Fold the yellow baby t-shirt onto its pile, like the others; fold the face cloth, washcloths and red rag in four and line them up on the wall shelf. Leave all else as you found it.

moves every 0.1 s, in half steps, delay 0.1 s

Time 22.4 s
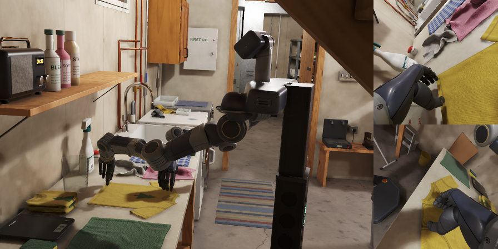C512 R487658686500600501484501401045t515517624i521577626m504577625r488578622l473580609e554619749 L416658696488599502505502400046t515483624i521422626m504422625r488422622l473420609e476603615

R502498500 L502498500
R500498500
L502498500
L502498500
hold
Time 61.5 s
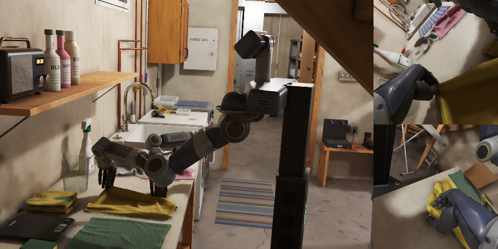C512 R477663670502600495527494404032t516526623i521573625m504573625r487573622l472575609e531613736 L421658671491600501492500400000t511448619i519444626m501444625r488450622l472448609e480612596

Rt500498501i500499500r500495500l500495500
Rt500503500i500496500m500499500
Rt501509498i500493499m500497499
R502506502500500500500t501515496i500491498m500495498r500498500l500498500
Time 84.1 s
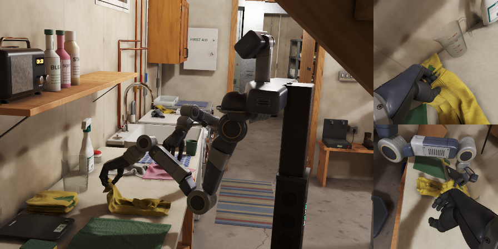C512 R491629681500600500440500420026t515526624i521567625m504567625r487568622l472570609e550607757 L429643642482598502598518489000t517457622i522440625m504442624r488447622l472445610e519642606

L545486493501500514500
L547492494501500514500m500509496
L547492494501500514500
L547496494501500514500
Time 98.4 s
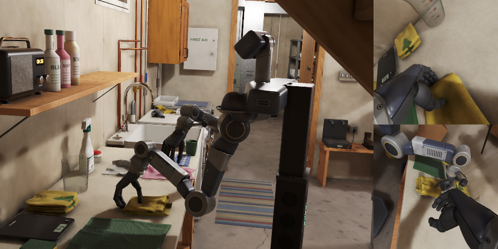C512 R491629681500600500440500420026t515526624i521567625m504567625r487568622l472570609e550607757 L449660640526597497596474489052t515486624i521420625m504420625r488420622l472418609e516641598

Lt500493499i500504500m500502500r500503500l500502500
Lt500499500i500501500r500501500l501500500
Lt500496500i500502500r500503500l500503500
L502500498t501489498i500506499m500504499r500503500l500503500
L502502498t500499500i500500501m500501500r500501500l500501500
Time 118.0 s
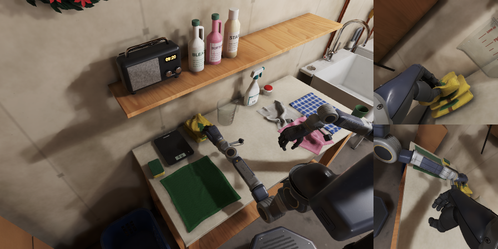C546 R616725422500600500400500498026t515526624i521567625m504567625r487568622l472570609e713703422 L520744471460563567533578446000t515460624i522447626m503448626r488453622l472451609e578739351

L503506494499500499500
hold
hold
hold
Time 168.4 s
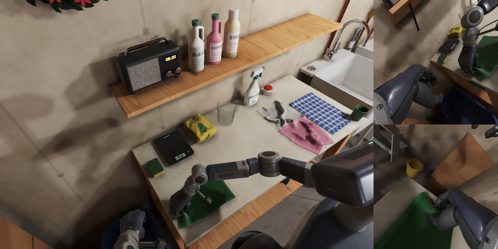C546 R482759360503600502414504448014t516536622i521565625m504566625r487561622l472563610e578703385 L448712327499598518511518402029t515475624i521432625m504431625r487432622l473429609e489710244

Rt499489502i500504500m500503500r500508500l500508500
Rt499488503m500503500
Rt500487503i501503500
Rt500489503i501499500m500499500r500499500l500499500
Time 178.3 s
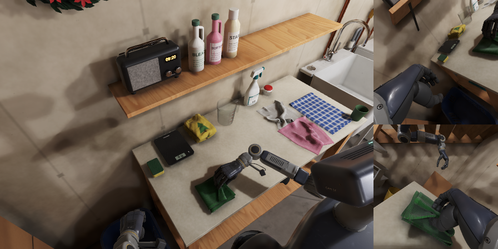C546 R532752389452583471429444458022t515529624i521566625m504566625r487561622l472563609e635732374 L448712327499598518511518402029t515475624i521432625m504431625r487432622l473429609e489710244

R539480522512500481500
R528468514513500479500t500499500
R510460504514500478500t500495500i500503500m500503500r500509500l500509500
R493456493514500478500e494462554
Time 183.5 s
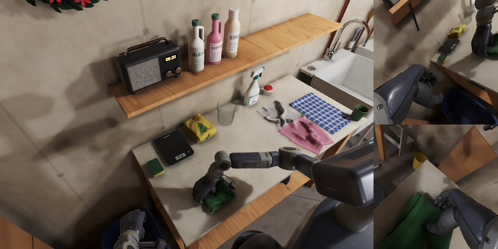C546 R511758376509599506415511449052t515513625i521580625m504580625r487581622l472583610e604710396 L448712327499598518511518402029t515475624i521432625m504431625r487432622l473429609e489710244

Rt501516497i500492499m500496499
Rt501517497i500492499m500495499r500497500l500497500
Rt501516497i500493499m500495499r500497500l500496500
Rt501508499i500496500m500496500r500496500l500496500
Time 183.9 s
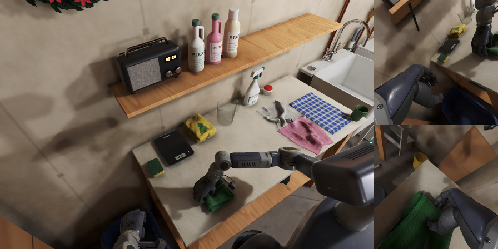C546 R512758377509599506415511449038t515522623i521573625m504576625r487575622l472577610e604710396 L448712327499598518510518402029t515475624i521432625m504431625r487432622l473429609e489710244

Rt500504500r500496500l500496500
Rt500500501m500498501r500496500l500496500
Rr500496500l500496500
Rt500500501
Rt500503500i500498500m500498500r500498500l500498500
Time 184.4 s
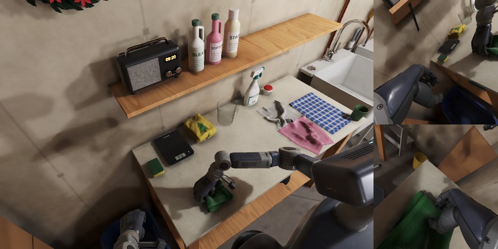C546 R511758377509599506415510449030t515525623i521570625m504572625r487568622l472570610e604710396 L448712327499598518511518402029t515475624i521432625m504431625r487432622l473429609e489710244

Rr500498500
Rt501508499i500496500m500497500l500498500
Rt501510498i500495499m500496499r500498500
Rt501517496i500492499m500495499l500498500
Ri500493499m500495499r500498500l500498500
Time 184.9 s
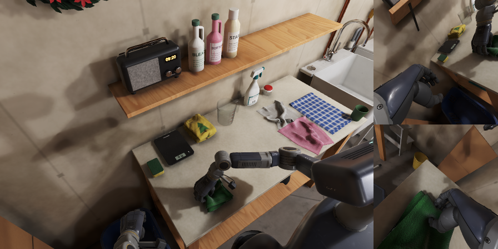C546 R512758377509599506415511449024t515528623i521566624m504568625r487566622l472568610e604710396 L448712327499598518511518402029t515475624i521432625m504431625r487432622l473429609e489710244

R503504497t502519495i500491498m500495499r500497500l500498500
Rt502516495m500495499r500497500l500497500
Rt502517494i499491497m500495498r500497500
Rt501516495i499491498m500495499r500497500l500497500
R503506497500500500500t502520493i499489497m500494499
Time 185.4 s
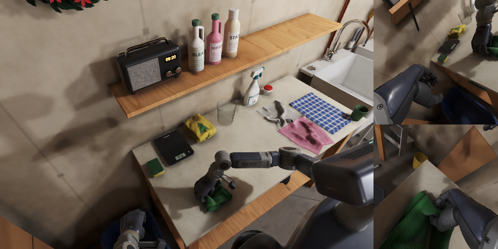C546 R512758377509599506415510449015t516533623i521563624m504565624r487563622l472564610e604710396 L448712327499598518511518402029t515475624i521432625m504431625r487432622l473429609e489710244

Rt502521492m500494498
R501504499t503528488i500485495m500492497r500498499l500498500
Rt504529487i500484494m500492497
Rt503529487m501492497r500498500
Rt503529487i499483494m501492497r500498500
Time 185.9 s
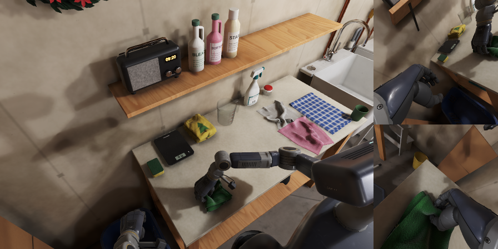C546 R511758377509599506415511449012t516535623i521562624m504562624r487560622l472561610e604710396 L448712327499598518511518402029t515475624i521432625m504431625r487432622l473429609e489710244

Rm501491497r500498500l500499500
Rr500498500
Rt503530486i499482494m500491497r500498500l500498500
Rm500491497r500498500
Rr500498500
Rt503531486i498482493m500490497r500497499l501499500
Ri498481493
Rl500499500
R504506498t504532485m501490496l500499500
R503492500r500498500l500498500
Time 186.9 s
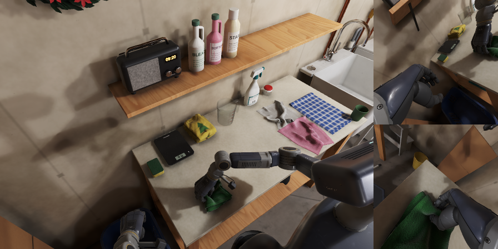C546 R511758377509599506415511449011t516535623i521561625m503561625r487557622l472558610e604710396 L448712327499598518511518402029t515475624i521432625m504431625r487432622l473429609e489710244

R506482500499500501500i499480492
R507466501497500503500
R509444502496500504500t503532485r501498500
R510428504496500507500
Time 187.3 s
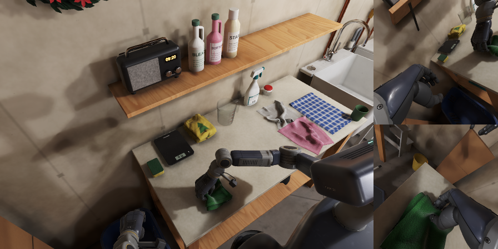C546 R512752377508600505415509448010t516536623i521561625m504561625r487556622l473556610e605709397 L448712327499598518511518402029t515475624i521432625m504431625r487432622l473429609e489710244

R510426504496502507500m500489496
R510428507496504507500e508478518
R509428508495506509500i499479492r500498499e511478518
R511428512493506510500t504532485l500499500
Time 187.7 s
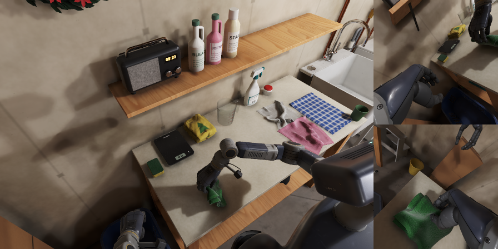C546 R513737378502600502414503450010t516536623i521562626m503561626r488555622l473556610e607706400 L448712327499598518511518402029t515475624i521432625m504431625r487432622l473429609e489710244

R512428511493508510500
R512432514493510510500
R512434514495510512500m501488495
R512442516495516512500t504532484i498478491
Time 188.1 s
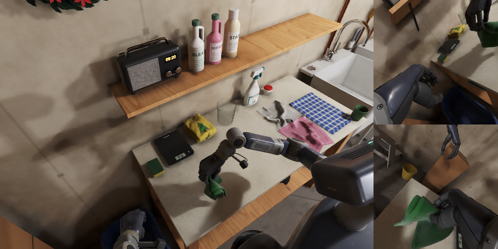C546 R515722381494600497411493456010t516537623i522562626m503561626r488555622l473555610e610703403 L448712327499598518511518402029t515475624i521432625m504431625r487432622l473429609e489710244

R515452519496522513500e529496507
R517458523498526514500
R517460523499528513500i499477491
R517460523499530513500
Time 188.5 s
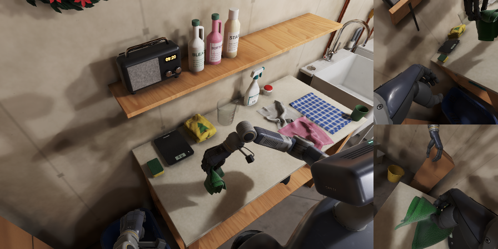C546 R517711385484599497406483471010t514537623i521562626m503561626r487555622l473555610e616702404 L448712327499598518511518402029t515475624i521432625m504431625r487432622l473429609e489710244

R517460523498528514500m502487494r500497499
R517460523498528514500l500499500
R517460523499528513500
R517460523501528514500
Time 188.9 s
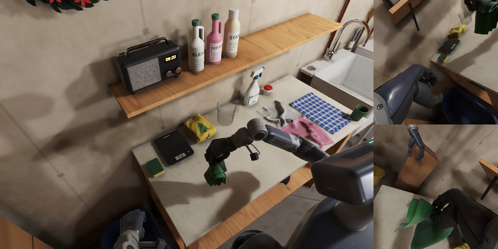C546 R520703391474596501404474492009t514537623i524561626m504562627r487555622l473555610e622703404 L448712327499598518511518402029t515475624i521432625m504431625r487432622l473429609e489710244

R517460523499528516500
R515460522498528514500
R515460522499528513500t506532485
R515462522501528514500e510494504
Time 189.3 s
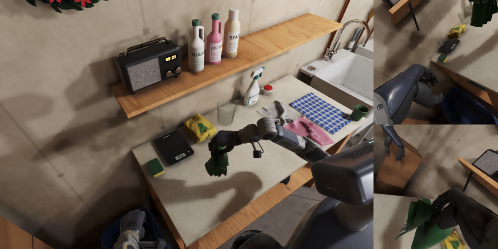C546 R522695395465594506407465510009t513537623i524560626m504562627r487555622l473554610e625704403 L448712327499598518511518402029t515475624i521432625m504431625r487432622l473429609e489710244

R517460523501528514500
R517460523502528513500r501493497
R514460523505530512500r501493497
R511460523509528511500m500485493
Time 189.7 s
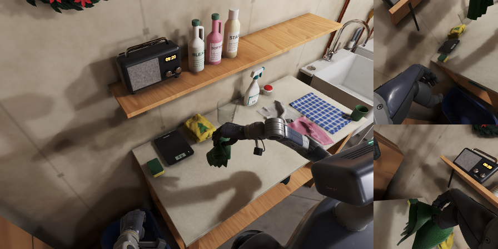C546 R526685402458589516416455531008t511538623i524560626m504563627r487555622l473554610e626702404 L448712327499598518511518402029t515475624i521432625m504431625r487432622l473429609e489710244

R510460525509528511500
R511460526509528511500
R513460525511528512500
R513460525511528512500
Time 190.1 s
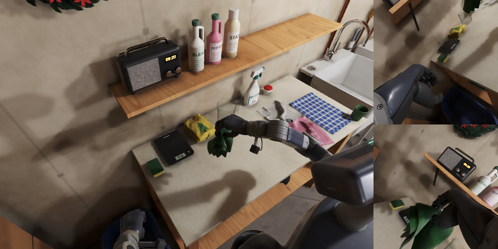C546 R527677408456584531428446544008t510538623i524559626m503563627r487555622l473554610e623699406 L448712327499598518511518402029t515475624i521432625m504431625r487432622l473429609e489710244

R513460525509528511500t509532485
R511460526508530512500
R510460525508530512500e476472508
R510460525509528511500e481470510
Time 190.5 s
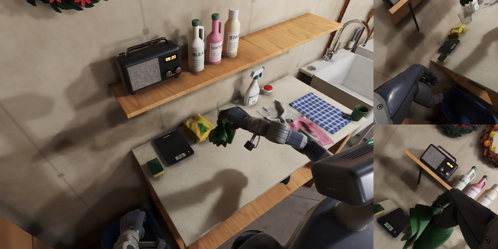C546 R529668414458578546444438555008t508538623i524558626m503563627r487556622l473554610e619695407 L448712327499598518511518402029t515475624i521432625m504431625r487432622l473429609e489710244

R511460526509528511500e478472507
R510466522509526511500l500499500e479478505
R508474515508520510500
R508482510504512504500m501484493
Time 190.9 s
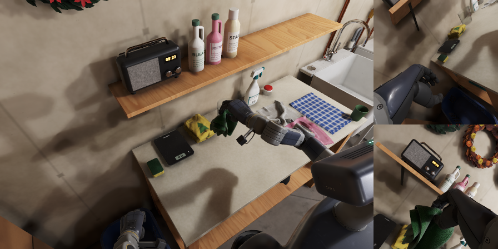C546 R531660420462572558460431560007t507538623i524557625m503563627r486557623l473554610e614689409 L448712327499598518511518402029t515475624i521432625m504431625r487432622l473429609e489710244

R506490503503506503500t512532485
R504498501
hold
hold
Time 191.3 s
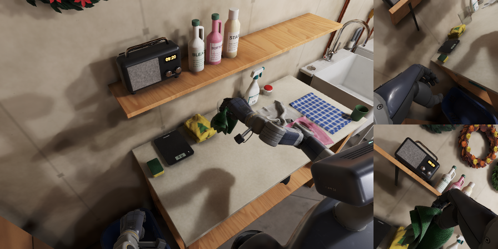C546 R531658421463570561464429560007t507538622i524557625m504563628r486557623l473553610e612688409 L448712327499598518511518402029t515475624i521432625m504431625r487432622l473429609e489710244

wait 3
R507500498
hold
R504498498
hold
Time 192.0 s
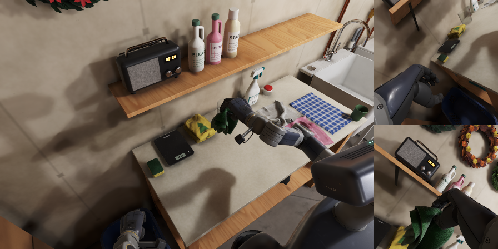C546 R532659421463570561463429560007t507538622i524557625m504563628r486557623l473553610e613688409 L448712327499598518511518402029t515475624i521432625m504431625r487432622l473429609e489710244

hold
hold
hold
R503492500e500494500 L503492500e499492501
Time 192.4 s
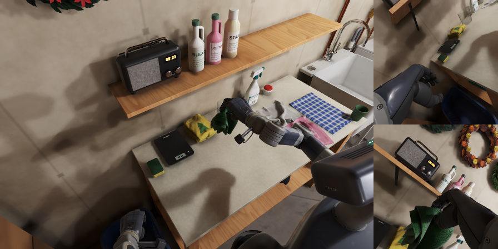C546 R532658421463570561463429560007t507538622i524557625m504563628r486557623l473553610e613688409 L448712327499598518511518402029t515475624i521432625m504431625r487432622l473429609e489710244

R503482500e500484500 L503482500e499482501
R504472498e500474500 L503472500e499472501
R504462498e500464500 L504462498e499464501
R504454498e499456501 L504452498e497456500
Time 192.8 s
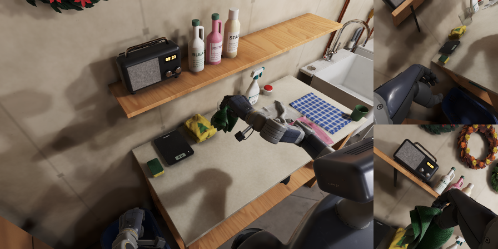C546 R531654421463570561463429560007t507538622i524557625m504563628r486557623l473553610e613684409 L448708327499598518511518402029t515475624i521432625m504431625r487432622l473429609e489707244

R504446498e496452502 L503446500e493450499
R506450500e497456500 L503450500e494454500
R503458500e500460500 L501456499e499460501
R503460500e500462500 L501460499e499460501
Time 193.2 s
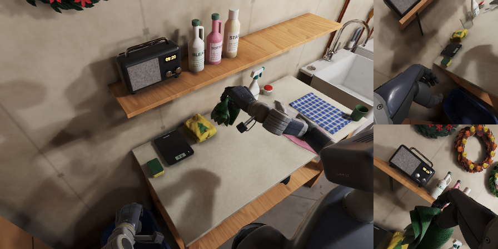C546 R532643421463571561463429560007t507538622i524557625m504563628r486557623l473553610e612674410 L448697327499598518510518402029t515475624i521432625m504431625r487432622l473429609e488697244

R504460498e500462500 L504462498e499462501
R504462498e500464500 L504462498e499464501
R504462498e500466500 L504462498e499464501
R504462501e500466500 L503462500e499462501
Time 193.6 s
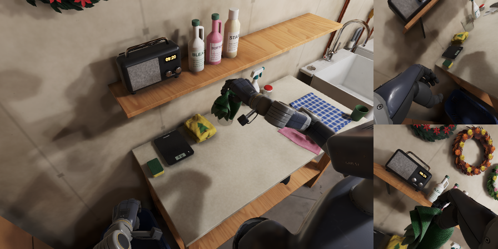C546 R531635421463571561463429560007t507538622i524557625m504563628r486557623l473553610e612666410 L448689327499598518511518402029t515475624i521432625m504431625r487432622l473429609e488688244

R504462501e501464499 L503462500e499462501
R504460498e500462500 L503458500e499460501
R504460498e500462500 L504460498e499460501
R504460498e499462499 L504460498e499460501
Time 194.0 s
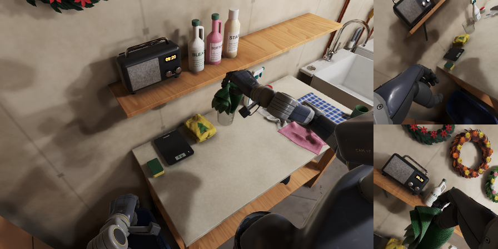C546 R532627421463571561463429560007t507538622i524557625m504563628r486557623l473553610e612658410 L448681327499598518511518402029t515475624i521432625m504431625r487432622l473429609e488680244

R504460498e500462500 L504458498e499460501
R504460498e500462500 L503458500e499460501
R504460498e500462500 L503460500e499460501
R504460498e500462500 L503460500e499460501
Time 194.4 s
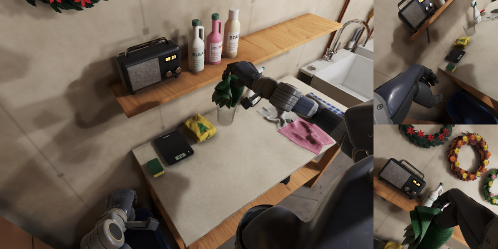C546 R532618421463571561463429560007t507538622i524557625m504563628r486557623l473553610e612649410 L448672327499598518511518402029t515475624i521432625m504431625r487432622l473429609e488671244

R504460498e500462500 L504460498e499460501
R504460498e500462500 L504462498e500462503
R504462498e501464499 L504462498e500462503
R504468501e504468498 L503466500e503464503
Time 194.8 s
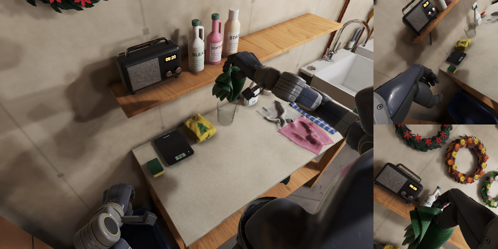C546 R532611421463571561463429560007t507538622i524557625m504563628r486557623l473553610e612640410 L448665327499598518511518402029t515475624i521432625m504431625r487432622l473429609e488663244

R504478501e504476498 L503476500e503474503
R504490498 Le501488501
R504496498
hold
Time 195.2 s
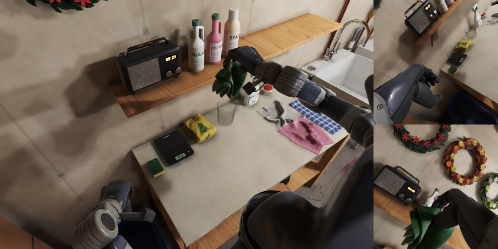C546 R532606421463570561463429560007t507538622i524557625m504563628r486557623l473553610e613635409 L448660327499598518511518402029t515475624i521432625m504431625r487432622l473429609e489658244

hold
L504496498
hold
hold
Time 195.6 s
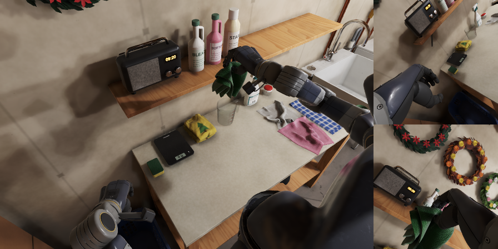C546 R531606421463570561463429560007t507538622i524557625m504563628r486557623l473553610e613635409 L448660327499598518511518402029t515475624i521432625m504431625r487432622l473429609e489658244

hold
hold
hold
B500495500
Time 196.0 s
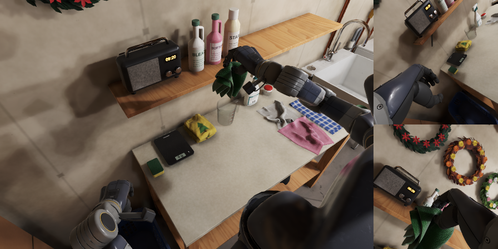C546 R532606421463570561463429560007t507538622i524557625m504563628r486557623l473553610e613635409 L448660327499598518511518402029t515475624i521432625m504431625r487432622l473429609e489658244

B501487500
B502476501
B502466501
B502457501
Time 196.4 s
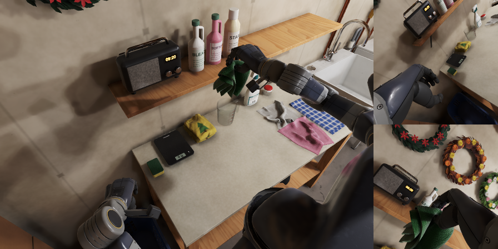C546 R536606424464570561463429560007t507538622i524557625m504563628r486557623l473553610e618635413 L452660330499598518511518402029t515475624i521432625m504431625r487432622l473429609e494658247

B503450501
B504444501
B504439501
B504436502
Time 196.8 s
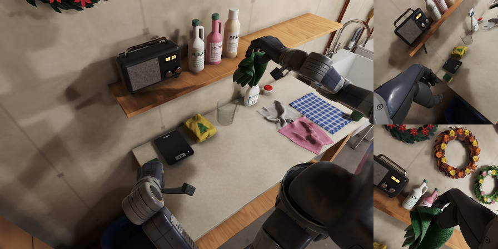C546 R556606438463570561463429560007t507538622i524557625m504563628r486557623l473553610e635636424 L473660344498598518511518402029t515475624i521432625m504431625r487432622l473429609e511658258

B504434502
B504434502
B504435501
B504438501
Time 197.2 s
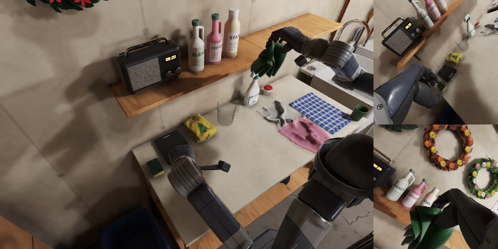C546 R579606454463570560463429560007t507538622i524557625m504563628r486557623l473553610e657635441 L496660359498598518512518402029t515475624i521432625m504431625r487432622l473429609e535658274

B504443501
B503449501
B502457501
B502465501
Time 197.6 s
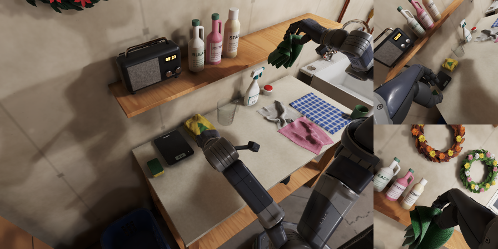C546 R599606468462571560463429560007t507538622i524557625m504563628r486557623l473553610e678635455 L516660373498598517512518402029t515475624i521432625m504431625r487432622l473429609e556658288

B502475501
B501484501
hold
hold
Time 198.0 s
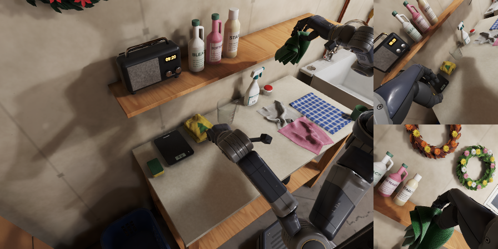C546 R607606474462570560463429560007t507538622i524557625m504563628r486557623l473553610e687635462 L525660378498598517512518402029t515475624i521432625m504431625r487432622l473429609e566658295

B500500500
hold
hold
hold
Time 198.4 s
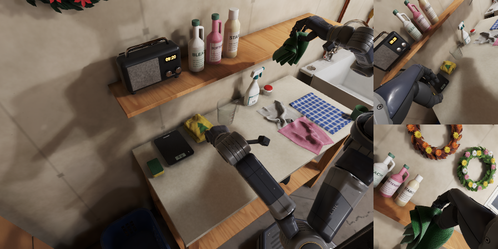C546 R605606472462570560462429559007t507538622i524557625m504563628r486557623l473553610e687635462 L523660377498598518512518402029t515475624i521432625m504431625r487432622l473429609e567658295

hold
R501498501 L507486501503504500500
R497496503 L510470501507506501500
R496492507 L516454506513510501500
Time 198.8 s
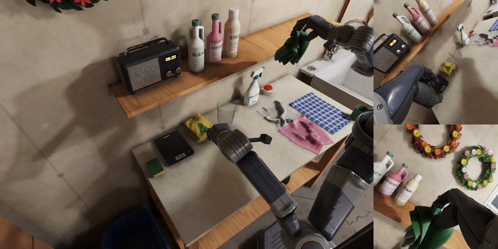C546 R606606473462571560463429560007t507538622i524557625m504563628r486557623l473553610e688635462 L524659378499598518511518402029t515475624i521432625m504431625r487432622l473429609e566657295

R496492513 L522442509516512501500
R498492514 L525436511517514499500
R498492514 L525434511517516499500
R497492516500502500500 L523434510516516501500e478486512
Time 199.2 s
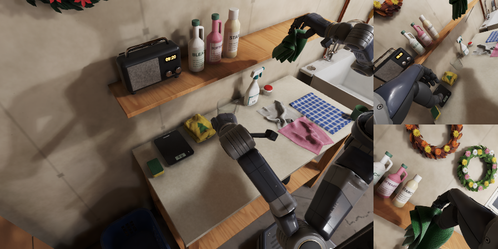C546 R604605476462571560462429560007t507538622i524557625m504563628r486557623l473553610e687635462 L528646381501595530501530405029t515475624i521432625m504431625r487432622l473429609e564655295

R495490514 L523436510516514501500
R496490513 L522438512517514499500
R498492511 L522440512517514499500
R499494510501502501500 L519448509514512499500
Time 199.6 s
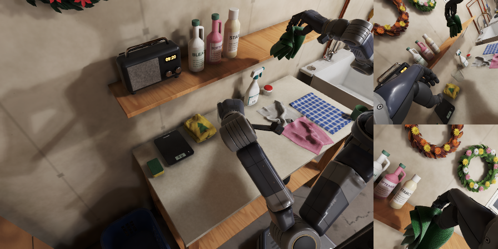C546 R603603480463571560462429560007t507538622i524557625m504563628r486557623l473553610e687633463 L533632384505591541491542410029t515475624i521432625m504431625r487432622l473429609e559651297

R499494507 L516462506510508501500
L510480501
L506494500
hold
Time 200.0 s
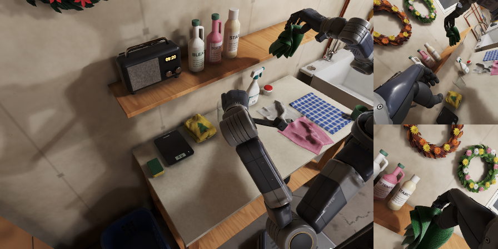C546 R602602481463571561463429560007t507538622i524557625m504563628r486557623l473553610e686633463 L535625385507588546486547413029t515475624i521432625m504431625r487432622l473429609e557649298

hold
hold
hold
hold
